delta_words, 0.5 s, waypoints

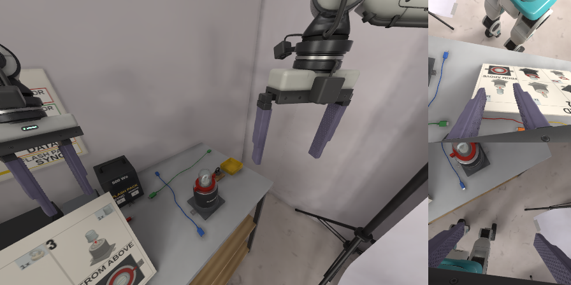R 159 181 255, 0 100 0, 99 0 16, 128. L -304 254 198, 20 95 -22, -46 -11 -88, 50. Base. Camera 1391, 0 51 86, 100 0 0

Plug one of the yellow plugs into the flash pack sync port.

R right 0 L left 40 down 15 tipnear 11 ccw 34 tipright 2 B500500500
